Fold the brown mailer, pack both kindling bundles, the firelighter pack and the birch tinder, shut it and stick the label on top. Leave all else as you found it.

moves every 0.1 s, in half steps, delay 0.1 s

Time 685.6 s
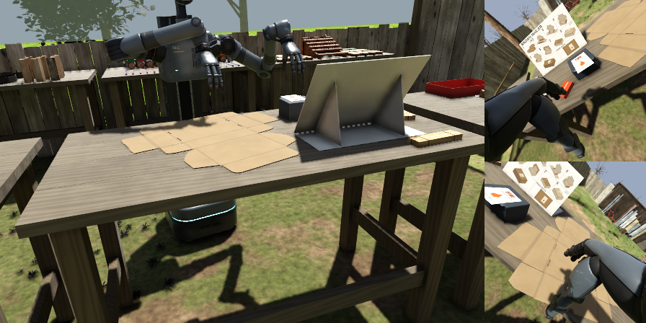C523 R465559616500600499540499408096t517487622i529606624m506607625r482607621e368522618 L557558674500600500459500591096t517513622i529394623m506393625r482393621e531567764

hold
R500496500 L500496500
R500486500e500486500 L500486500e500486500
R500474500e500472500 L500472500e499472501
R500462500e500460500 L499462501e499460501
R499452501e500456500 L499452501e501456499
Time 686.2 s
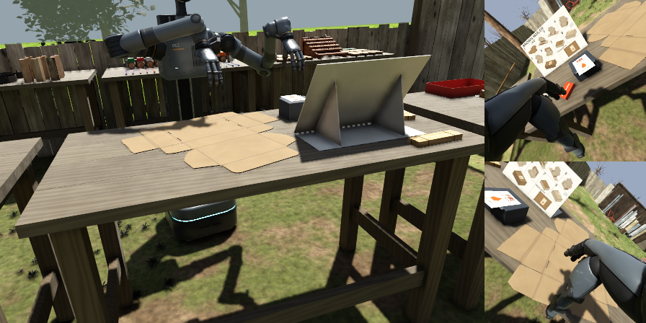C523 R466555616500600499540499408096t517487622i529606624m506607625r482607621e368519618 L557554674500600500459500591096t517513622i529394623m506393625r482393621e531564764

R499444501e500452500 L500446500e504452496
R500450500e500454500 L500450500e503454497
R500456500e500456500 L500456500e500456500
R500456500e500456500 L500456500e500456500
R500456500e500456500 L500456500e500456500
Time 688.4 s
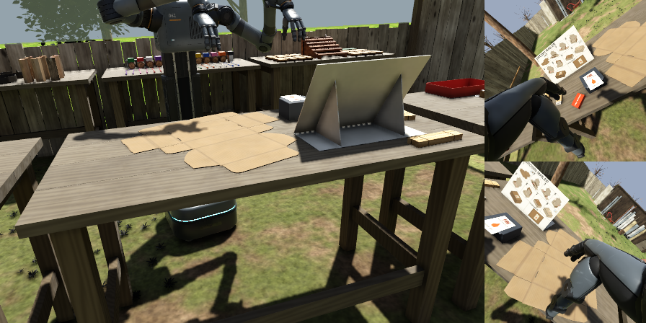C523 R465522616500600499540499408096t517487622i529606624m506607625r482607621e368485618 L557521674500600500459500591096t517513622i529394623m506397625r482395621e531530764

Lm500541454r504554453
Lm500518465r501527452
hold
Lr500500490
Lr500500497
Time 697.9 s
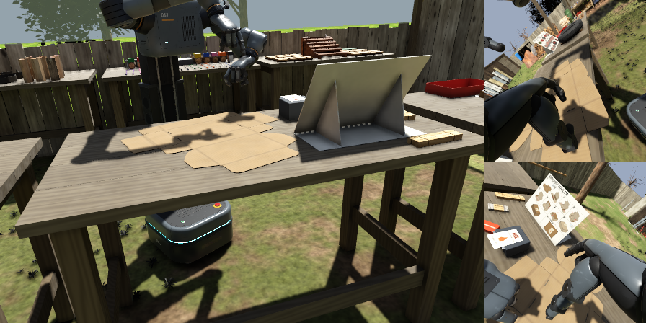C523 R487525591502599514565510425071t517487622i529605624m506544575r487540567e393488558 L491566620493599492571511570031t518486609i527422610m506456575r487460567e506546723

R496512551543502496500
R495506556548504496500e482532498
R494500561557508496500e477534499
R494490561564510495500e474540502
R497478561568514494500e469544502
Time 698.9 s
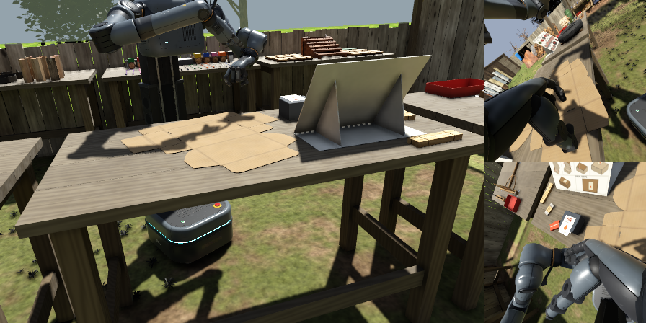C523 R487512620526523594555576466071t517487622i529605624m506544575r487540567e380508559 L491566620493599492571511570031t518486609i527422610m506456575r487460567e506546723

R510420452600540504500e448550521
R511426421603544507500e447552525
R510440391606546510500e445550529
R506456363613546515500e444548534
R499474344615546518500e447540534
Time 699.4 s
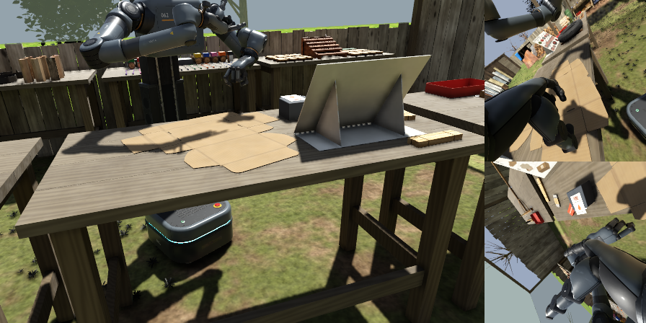C523 R491489599560446559548583527071t517487622i529605624m506544575r487540567e366521565 L491566620493599492571511570031t518486609i527422610m506456575r487460567e506546723

R491488338620546519500e451534532
R486500348627542521500e458526528
R486506371632532521500e468516522
R486506403631522520500e478504512
R485504437625512517500
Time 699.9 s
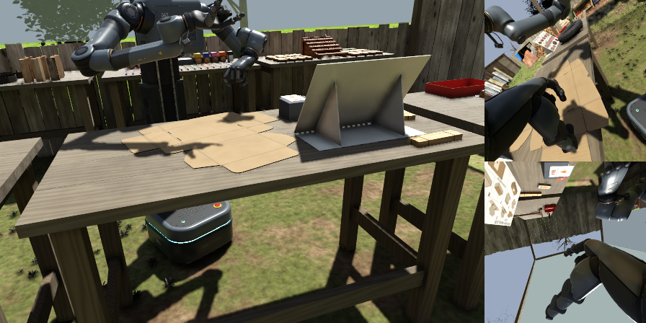C523 R488487557577449461556525579071t517487622i529605624m506544575r487540567e354528572 L491566620493599492571511570031t518486609i527422610m506456575r487460567e506546723

R483498464616504515500
R479492484606500513500e482478495
R475490496592496513500e477476496
R467492500577494512500e472472499
R463494499565496513500e467468500
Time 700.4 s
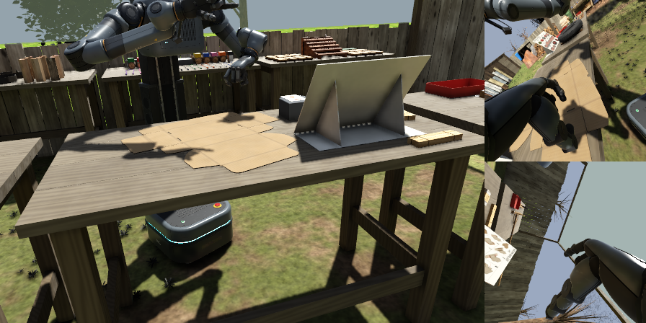C523 R483489549580515441558455568071t517487622i529605624m506544575r487540567e349523572 L491566620493599492571511570031t518486609i527422610m506456575r487460567e506546723

R458500496556498513500e462468506
R455510493549498514500e459470511
R451522491545500518500e457472516
R441540490540502525500e453478523
R430568484536504532500e452488531
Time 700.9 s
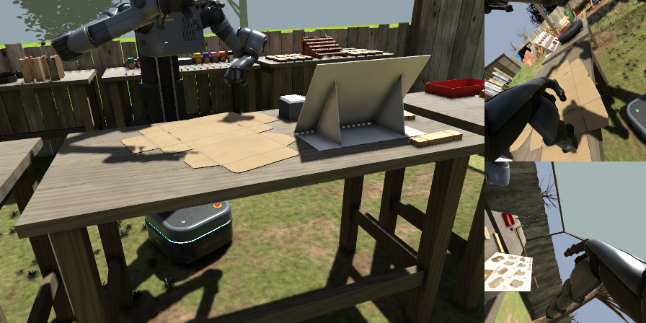C523 R470493548575551459566437541071t517487622i529605624m506544575r487540567e338515575 L491566620493599492571511570031t518486609i527422610m506456575r487460567e506546723

R419592481531506539500e451494538
R411602482524506540500e453504544
R404606486519502540500e456508547
R401600491517500539500e459506547
R400590498516498537500
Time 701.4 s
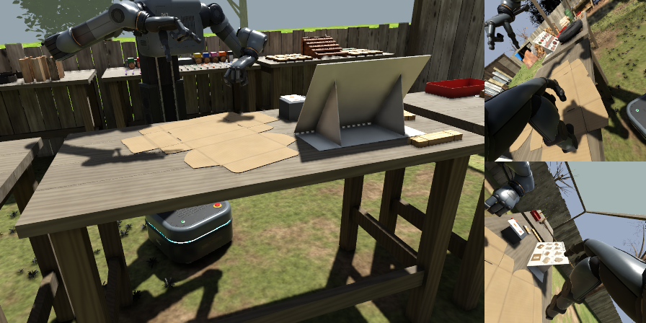C523 R446520544550582472586456524071t517487622i529605624m506544575r487540567e325515586 L491566620493599492571511570031t518486609i527422610m506456575r487460567e506546723

R399580507515496533500
R403572514515492530500
R407560518515492527500e471494539
R413550521513490523500e472488537
R419540524514490520500e475486535
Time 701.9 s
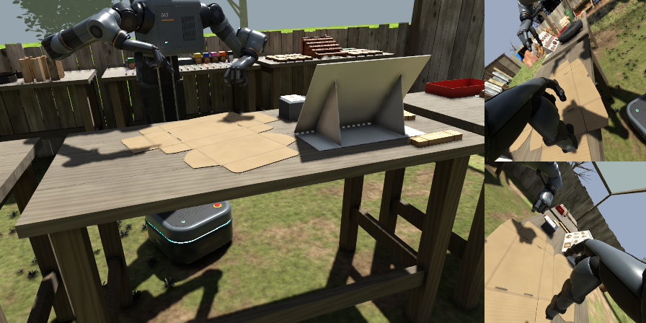C523 R419540548527595487594477525071t517487622i529605624m506544575r487540567e316515598 L491566620493599492571511570031t518486609i527422610m506456575r487460567e506546723

R427532525514490517500e479488530
R434526523512492516500e484490526
R444520522510492513500e487490524
R453516520508492512500e488490519
R460510516507494507500e491492517
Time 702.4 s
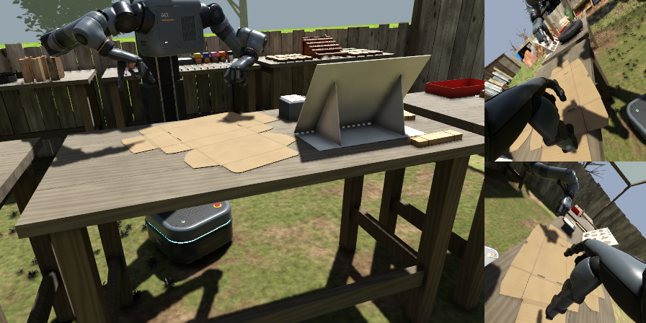C523 R400547555514599499594487531071t517487622i529605624m506544575r487540567e310512608 L491566620493599492571511570031t518486609i527422610m506456575r487460567e506546723

R468508513505496506500e493490513
R477506511504496504500
R487502507503496503500
R494500503
R497500500501500501500
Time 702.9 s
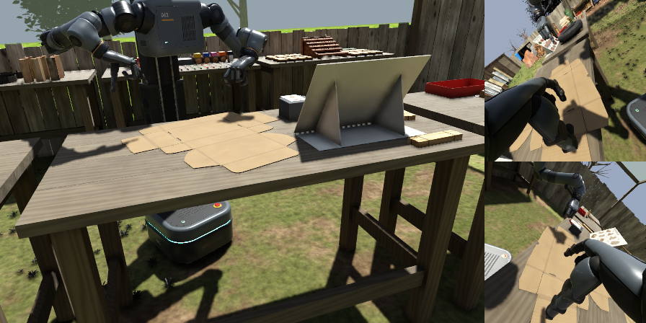C523 R394549559510599503593489535071t517487622i529605624m506544575r487540567e308511611 L491566620493599492571511570031t518486609i527422610m506456575r487460567e506546723

hold
hold
R501502501i500499501
R503512500t500506502i499489502 L499508499
R504522502t500511502i499483500 L499514499
R503526503t500512501 L499518499
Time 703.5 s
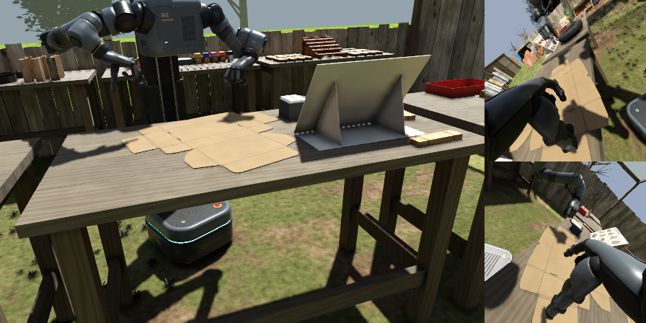C523 R394550559510599504593490534068t517488622i529602625m506544575r487540567e308511611 L491567620493599492571511570031t518486609i527422610m506456575r487460567e506546723

R503526503t500511499i499490492 L496518498
R503528503t500510494i500490486 L496516498
R504532504t500512487i500497493 L496516498
R506536503t500510486i500497493e500500500 L499516499500502500500
R506538503t500503494 L499516499
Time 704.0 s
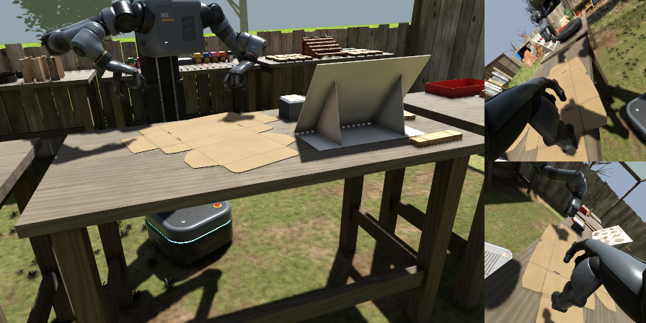C523 R395558559510599504593490534037t517508618i527580613m506544575r487540567e309512611 L490571619493599492571511570031t518486609i527422610m506456575r487460567e504547723

R506538503t500501500i500498499 L497518497
R506538503t500504500i500495498m500500498r500500498 L496518498
R504538504t500501499i500499499m500500499r500500499 L497516500
R504538504t500504499i500496499m500500498r500500498 L499514499
R506538503t501507497i500495498m500500497r500500497 L499514499
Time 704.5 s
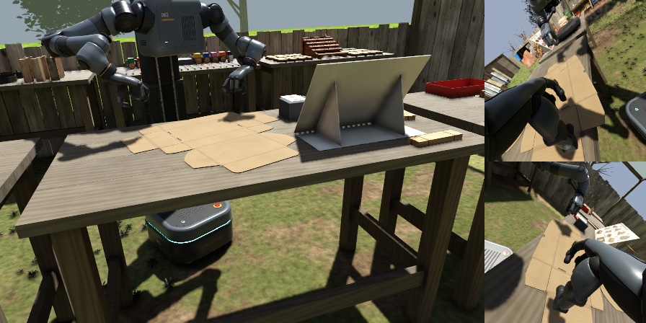C523 R396568560510599504593490534028t517515611i527576610m506544574r487540566e309514611 L489576619493599493571511569031t518486609i527422610m506456575r487460567e503547723

R506538503t500499498i500502500m500500501r500500501 L499516499
R504534504e501504499 L499516499
R503530503e500502497 L497514500
R503526503 L497514500
R503524503 L499514499
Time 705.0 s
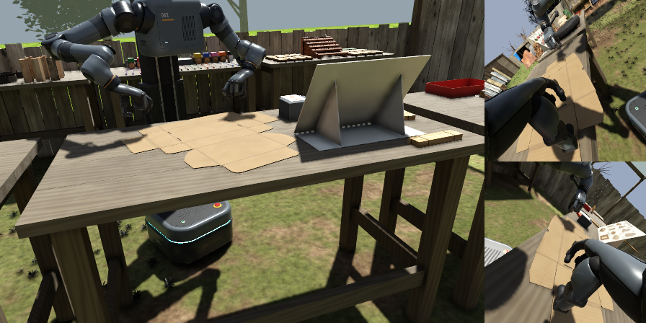C523 R397578561510599504593490534030t517515609i527578610m506544575r487540567e310516610 L489580618493599493571510569031t518486609i527422610m506456575r487460567e502548723

R503524503 L499514499
R503522500 L499514499
R503512500 L499508499
hold
hold
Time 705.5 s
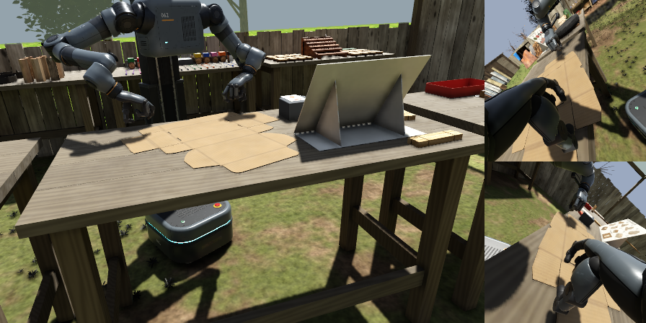C523 R398584561510599504593490534030t517514609i527578610m506544575r487540567e311518609 L488584618493599493571510569031t518486609i527422610m506456575r487460567e502549723

hold
R501522501 L497522500
R504542504 L494542497
R506546503 L493546496
R506540503 L494540497
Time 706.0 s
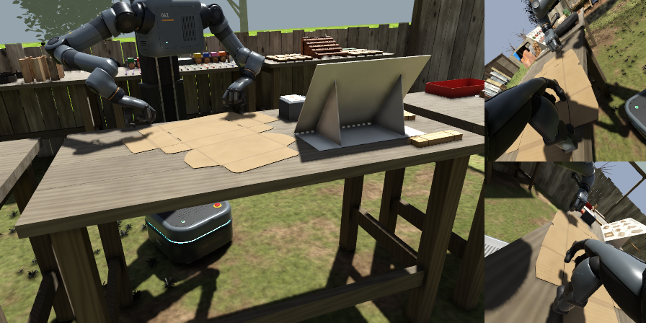C523 R399590562510599504593490534030t517514609i527578610m506544575r487540567e312520609 L487589618492599493571511569031t518486609i527422610m506456575r487460567e500550723

R504536504 L497536497
R504528504 L496530498
R501516501 L497516500
R500506500 L500506500
hold
